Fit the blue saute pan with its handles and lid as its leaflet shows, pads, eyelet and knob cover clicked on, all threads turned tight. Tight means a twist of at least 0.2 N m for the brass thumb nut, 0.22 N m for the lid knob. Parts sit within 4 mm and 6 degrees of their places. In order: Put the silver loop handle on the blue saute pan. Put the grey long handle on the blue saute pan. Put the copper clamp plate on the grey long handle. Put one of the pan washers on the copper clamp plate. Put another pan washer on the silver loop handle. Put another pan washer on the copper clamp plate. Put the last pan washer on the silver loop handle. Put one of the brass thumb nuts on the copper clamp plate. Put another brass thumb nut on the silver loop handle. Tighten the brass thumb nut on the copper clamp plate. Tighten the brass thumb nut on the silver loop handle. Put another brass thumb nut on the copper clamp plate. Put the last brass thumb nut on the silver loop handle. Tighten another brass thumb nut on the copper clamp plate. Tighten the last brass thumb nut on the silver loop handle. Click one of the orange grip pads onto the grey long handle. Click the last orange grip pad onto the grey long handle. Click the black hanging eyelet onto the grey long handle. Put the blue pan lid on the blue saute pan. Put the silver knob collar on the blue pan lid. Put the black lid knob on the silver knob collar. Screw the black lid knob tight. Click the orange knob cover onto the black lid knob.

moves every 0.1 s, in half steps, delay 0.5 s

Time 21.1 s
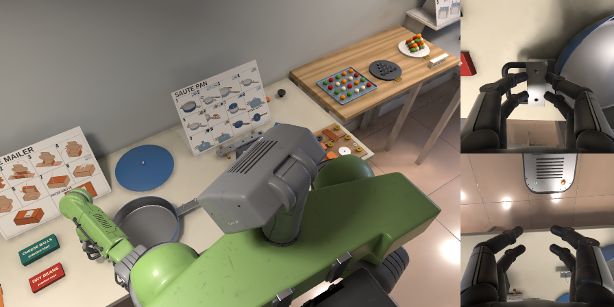C550 R503771402500600500412500452043t518470646i518530647m482530647r482470647e557734353 L374787392500600497586502551025t518519646i518478646m482478646r482520646e431722341

L507500503
L505500504
L500500504
hold
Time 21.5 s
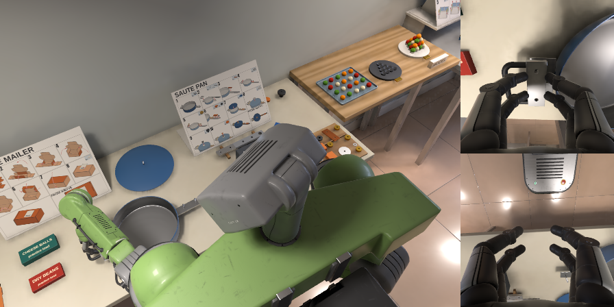C550 R504771402500600500412500452043t518470646i518530647m482530647r482470647e557734353 L374787391499600497586502551025t518519646i518478646m482478646r482520646e432722341

L497496503
L496496500
L499498497
L499502497
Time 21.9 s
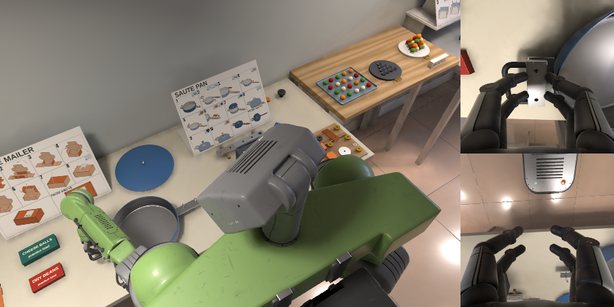C550 R504771402500600500412500452043t518470646i518530647m482530647r482470647e557734353 L375788391500600497586502551025t518519646i518478646m482478646r482520646e432723341

L501508498
hold
hold
hold
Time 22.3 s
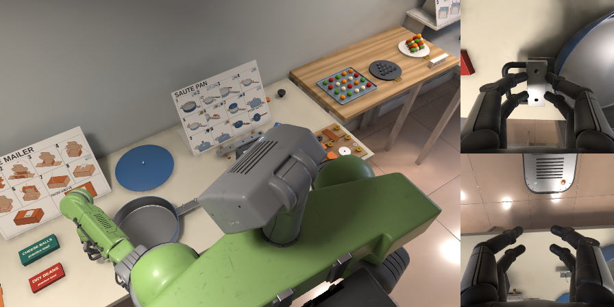C550 R504771402500600500412500452043t518470646i518530647m482530647r482470647e557734353 L375788391500600497586502551026t518519646i518478646m482478646r482520646e431722341

L500498500t500479491i500531486m500530487r500472487
Lt500493498i500511497m500511497r500490497
Lt500501500i500499500m500499500r500501500
Lt500501500i500499500m500499500
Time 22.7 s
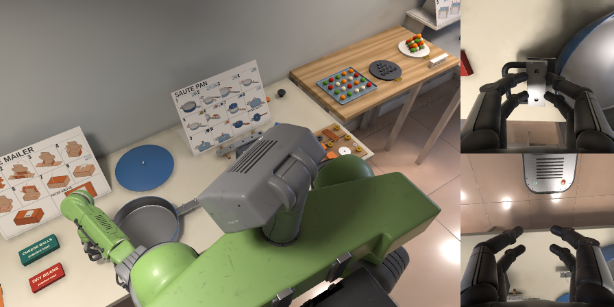C550 R504771402500600500412500452043t518470646i518530647m482530647r482470647e557734353 L375789391500600497586502551026t518519646i518478646m482478646r482520646e432723341

Lt500501500i500499500m500499500r500501500
Lt500501500i500498500m500499500r500501500
Lt500503500i500497500m500497500r500503500
Li500499500m500499500
Lm500499500
Lt500502500r500502500
Li500499500m500499500
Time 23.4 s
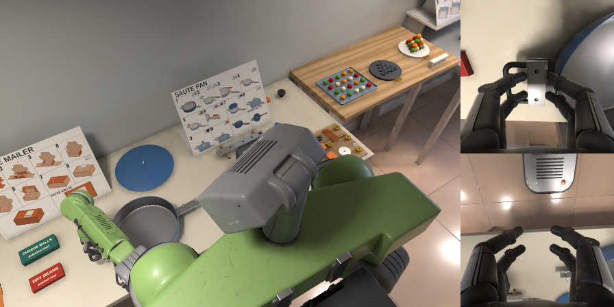C550 R504771402500600500412500452043t518470646i518530647m482530647r482470647e557734353 L375789391500600497586502551031t518522646i518476646m482476646r482522646e432723341

L501486498t500502500i500499500
L499476497r500501500
L487482490
L478498481
L479508484
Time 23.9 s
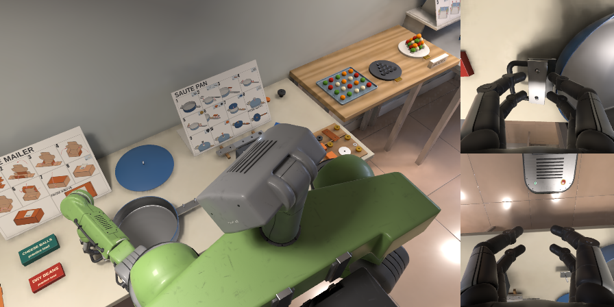C550 R504771402500600500412500452043t518470646i518530647m482530647r482470647e557734353 L375789391500600497586502551035t518525646i518474646m482474646r482525646e432723341

L487516490
L495520496
L501520498
L503512499
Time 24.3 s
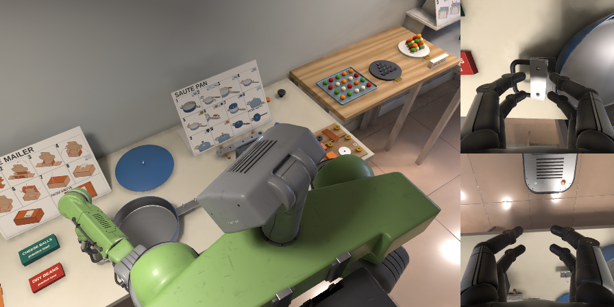C550 R504771402500600500412500452043t518470646i518530647m482530647r482470647e557734353 L374786391500600497586502551038t518527646i518473646m482473646r482526646e431722341

hold
hold
hold
L501482498t500501501
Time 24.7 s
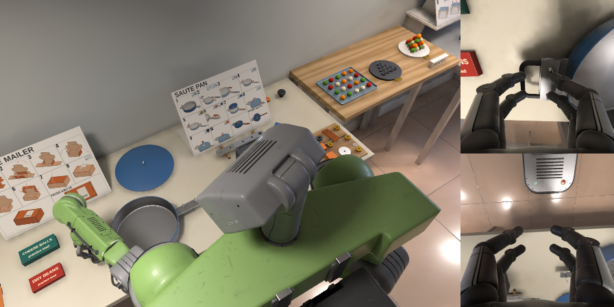C550 R503771402500600500412500452043t518470646i518530647m482530647r482470647e557734353 L370789389500600497586502551038t518527646i518473646m482473646r482527646e429723341

L501460498
L501440498
L503436499t500502500i500497500m500497500r500503500
L503438499
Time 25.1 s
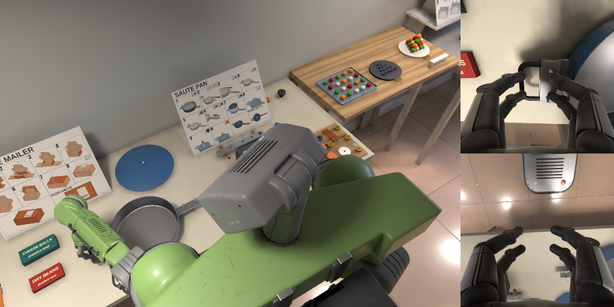C550 R504771402500600500412500452043t518470646i518530647m482530647r482470647e557734353 L370791389500600497586502550038t518527646i518473646m482473646r482527646e429723341

L503448499m500497500
L503470499
hold
L503498499
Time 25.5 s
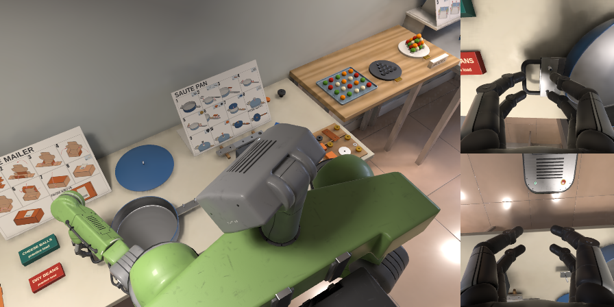C550 R503771402500600500412500452043t518470646i518530647m482530647r482470647e557734353 L370784389500600497586502551039t518528647i518473646m482473646r482527646e429720340

hold
hold
B501497500
B503490500
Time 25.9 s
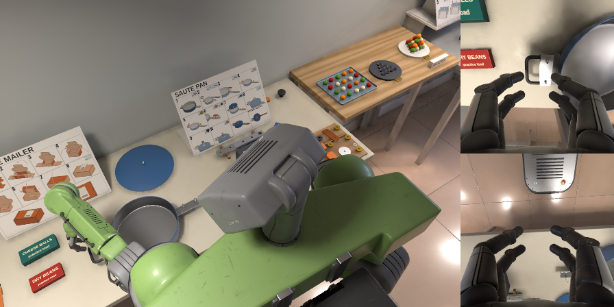C550 R504771402500600500412500452043t518470646i518530647m482530647r482470647e557734353 L370774389499600497586502551043t518529647i518470646m482470646r482529646e429716340

B505482500
B507475500
B509469500
B510462500
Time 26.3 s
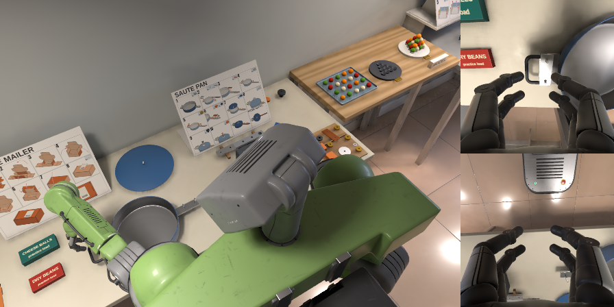C550 R504771402500600500412500452043t518470646i518530647m482530647r482470647e557734353 L370774389500600497586502551044t518529647i518470646m482470646r482529646e429716341

B512456500
B514451499
B515446499
B516441500
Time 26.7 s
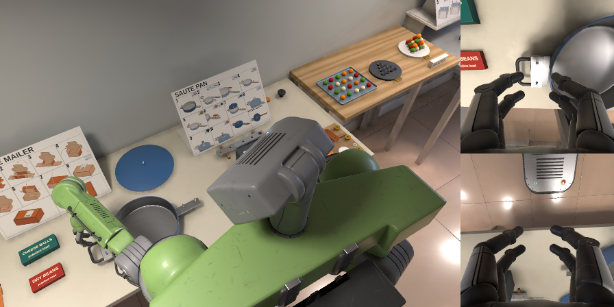C550 R509771408500600500412500452043t518470646i518530647m482530647r482470647e562734357 L376774394500600497586502551044t518529647i518470646m482470646r482529646e434716345

B517437500
B518434500
B519432499
B520430500
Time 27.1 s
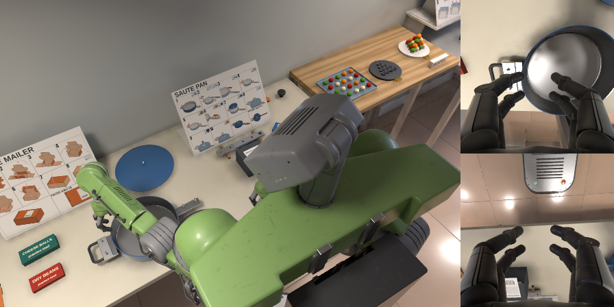C550 R524771422500600500412500452043t518470646i518530647m482530647r482470647e575734370 L390774408500600497586502550044t518529647i518470646m482470646r482529646e447716358

B520429500
B519429500
B519430499
B519431499
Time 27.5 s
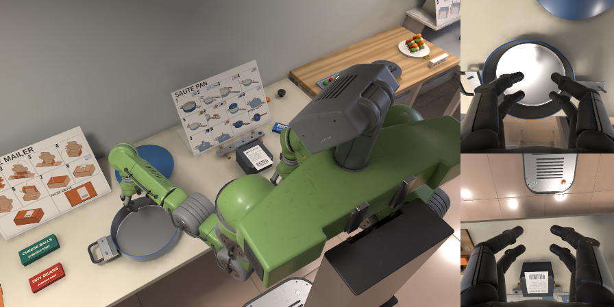C550 R544771441500600500412500452043t518470646i518530647m482530647r482470647e594734389 L410774428500600497586502550044t518529647i518470646m482470646r482529646e467716377

B518433500
B518436500
B517441500
B516445499
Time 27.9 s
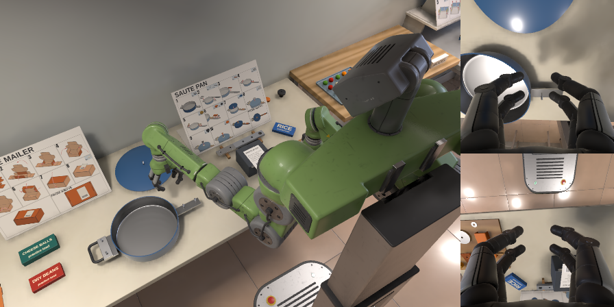C550 R566771463500600500412500452043t518470646i518530647m482530647r482470647e616734411 L432774450500600497586502550044t518529647i518470646m482470646r482529646e489716399

B514449500
B512454500
B510460500
B509467499
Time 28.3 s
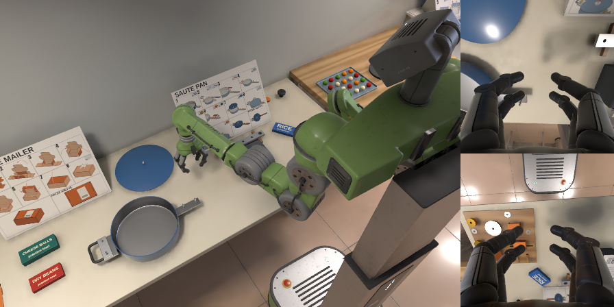C550 R587771483500600500412500452043t518470646i518530647m482530647r482470647e638734431 L454773470499600497586502550044t518529647i518470646m482470646r482529646e510716419

B508474500
B506481500
B503488500
hold
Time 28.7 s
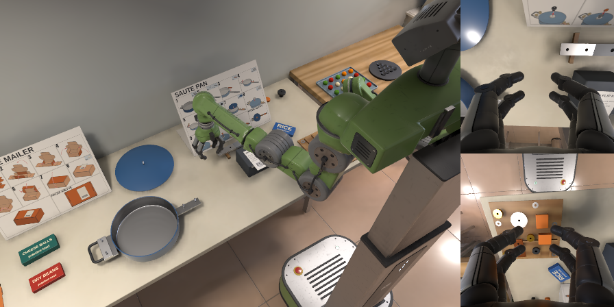C550 R602771498500600500412500452043t518470646i518530647m482530647r482470647e654734447 L469774485500600497586502550044t518529647i518470646m482470646r482529646e526716435

hold
hold
hold
hold
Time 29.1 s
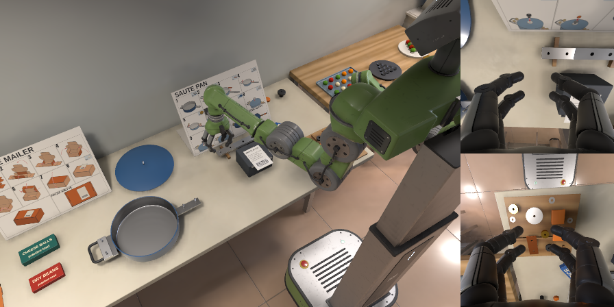C550 R610771506500600500412500452043t518470646i518530647m482530647r482470647e663734455 L477773493499600497586502550044t518529647i518470646m482470646r482529646e535716444

hold
hold
hold
hold
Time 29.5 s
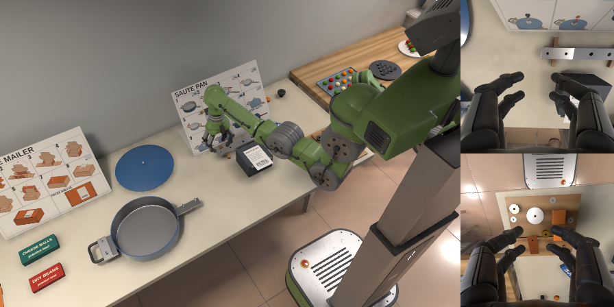C550 R610771505500600500412500452043t518470646i518530647m482530647r482470647e664734456 L477774492500600497586502550044t518529647i518470646m482470646r482529646e536716444

hold
L509488508500482500500
L519480521502460501500
L534478543501440503500
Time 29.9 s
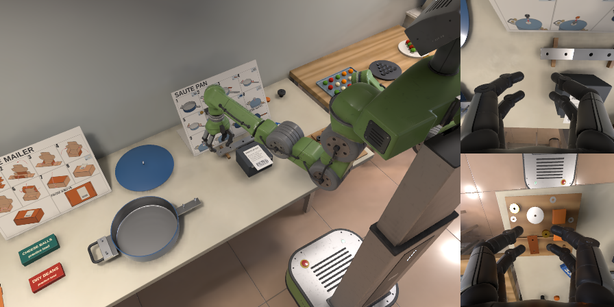C550 R610771506500600500412500452043t518470646i518530647m482530647r482470647e663734456 L477774493500600497587502550044t518529647i518470646m482470646r482529646e536716444

L545486561501426503500
L555496574502416501500
L556508572502412501500
L548526560504410502500
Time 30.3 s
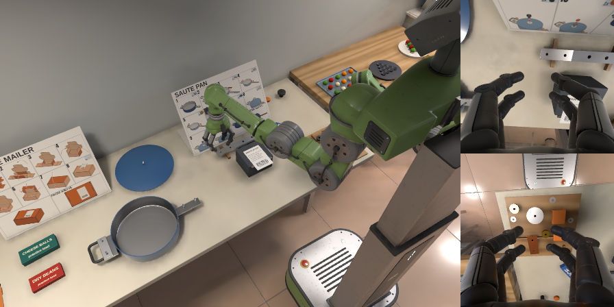C550 R610771506500600500412500452043t518470646i518530647m482530647r482470647e664734456 L478772494500600497582502558044t518529647i518470646m482470646r482529646e536715445

L536542547504412502500
L526560531504414502500
L516568518504420502500
L509564508503434499500
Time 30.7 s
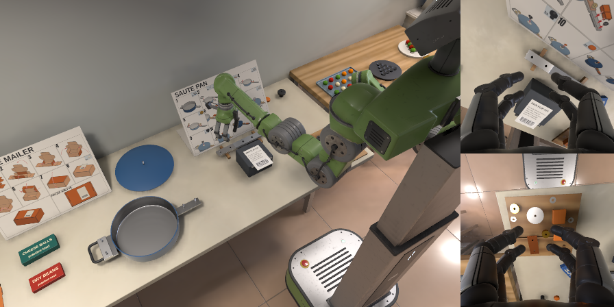C550 R610771506500600500412500452043t518470646i518530647m482530647r482470647e663734456 L487771507500600498540502592044t518529647i518470646m482470646r482529646e538717450

L504548502503452499500
L503526499502474501500
hold
L501498498
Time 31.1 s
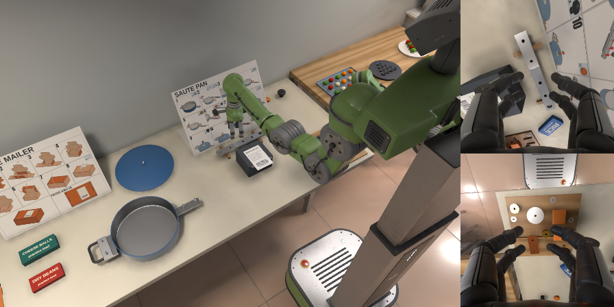C550 R610771506500600500412500452043t518470646i518530647m482530647r482470647e664734456 L494781517500600499478501597044t518530647i518470646m482470646r482530646e540724456

L501498498
L503502499
L508514497490500493500
L513528495481498489500
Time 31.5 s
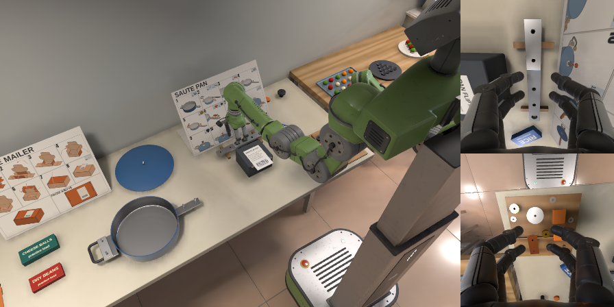C550 R610771506500600500412500452043t518470646i518530647m482530647r482470647e664734456 L495790517500600500450500587044t518530647i518470646m482470646r482530646e540731456

L512534497482498490500
L508536497490500493500
L503532497
L502528496
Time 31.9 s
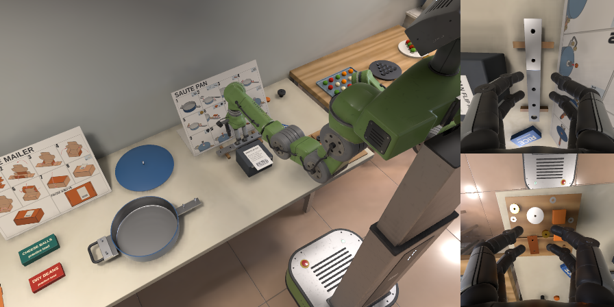C550 R610771506500600500412500452043t518470646i518530647m482530647r482470647e664734456 L495790517500600499450501587044t518530647i518470646m482470646r482530646e541731455

L502516496
hold
L503500499
Lt500496500i500502500m500503500r500498500
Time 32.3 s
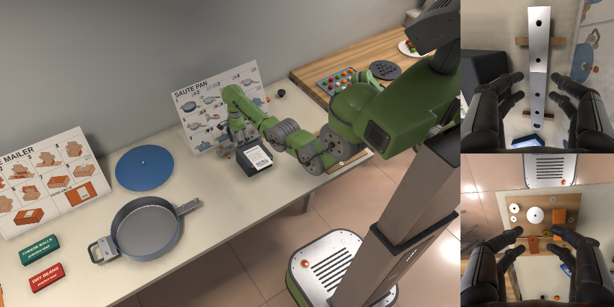C550 R610771506500600500412500452043t518470646i518530647m482530647r482470647e664734456 L497798517507599488450514586044t518530647i518470646m482470646r482530646e538728461

Lt500494500i500505500m500505500r500496500
L501498498r500496500
Lt500494499i500505500m500505500r500496500
Lt500494499i500505500m500505500r500496500
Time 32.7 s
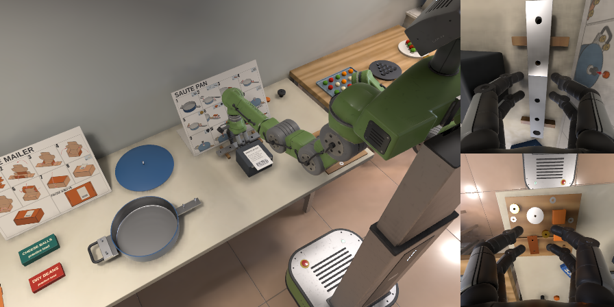C550 R610771506500600500412500452043t518470646i518530647m482530647r482470647e664734456 L497801516507599488450514586044t518530647i518470646m482470646r482530646e537729461

Lt500495500m500505500r500496500
Lt500501500i500505500m500505500r500496500
Li500499500m500499500r500496500
Li500499500m500499500r500496501
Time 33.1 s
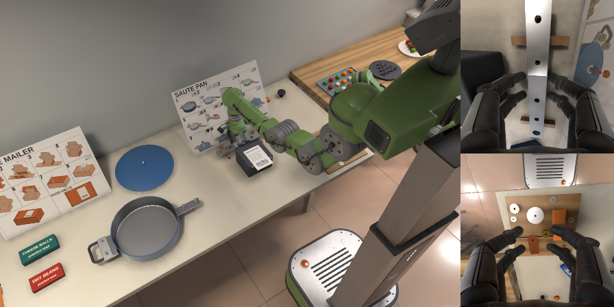C550 R610771506500600500412500452043t518470646i518530647m482530647r482470647e664734456 L497801516507599488450514586034t518524647i518474646m482474646r482526646e537729461

Lt500491498i500511497m500511497r500490497
Lt500483495i500523492m500523492r500480492
Lt500478491i500531486m500531486r500472486
hold
L501490498i500529487
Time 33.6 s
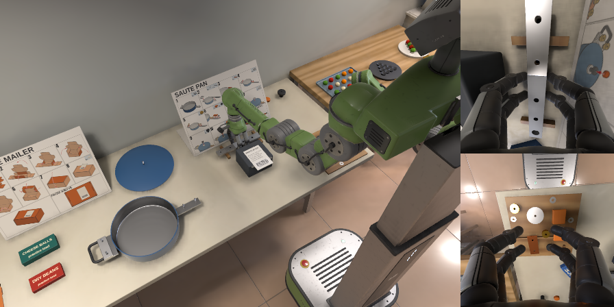C550 R610771506500600500412500452043t518470646i518530647m482530647r482470647e664734456 L497801516507599489450513586030t518523647i518477647m482477647r482522647e537729461

L501480498
L501470498
L500464500
L503462499
